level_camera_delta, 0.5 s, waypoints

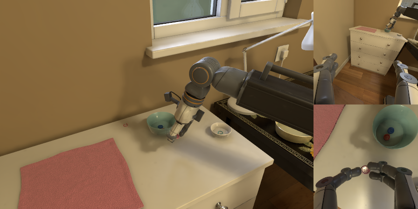R 41 452 543, -30 95 12, 52 5 85, 13, tips 0 -17 129, 12 11 130, -12 14 130. L 284 433 -268, -60 27 75, 76 -9 64, 126, tips 0 75 145, 12 -74 147, -12 -74 147. Camera 515, -2 52 85, 100 4 0

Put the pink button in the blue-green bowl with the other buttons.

R453479571513505544487t500503499i500498499m500498500 L500500500
